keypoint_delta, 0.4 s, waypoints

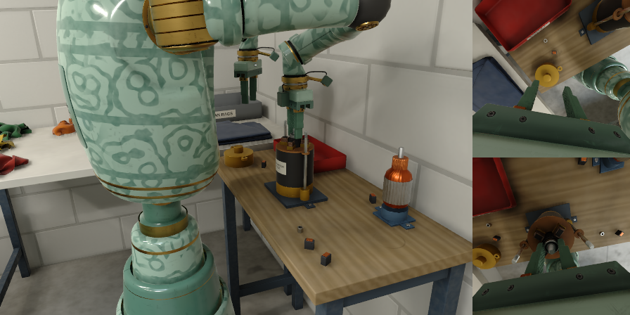R 147 282 954, 1 100 -1, 31 -1 -95, 26. L 32 229 1190, -1 100 -1, -47 -1 -88, 48. Base. Camera 1243, -2 34 94, 100 4 0

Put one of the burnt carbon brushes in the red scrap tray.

R500494499509501475492501526 L500501500 B500500500
